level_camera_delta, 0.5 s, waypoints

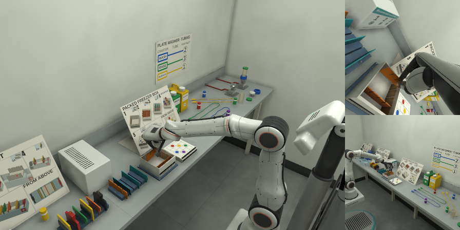R -54 838 1083, 15 90 42, -83 -12 55, 0, tips 21 57 176, 24 76 178, 9 64 89, -14 60 79, -31 59 72. Base. Camera 945, 2 50 86, 100 -4 0

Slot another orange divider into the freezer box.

R500502499500514500500t501509497i501490497m500500500r500500500l501500500 B500500500
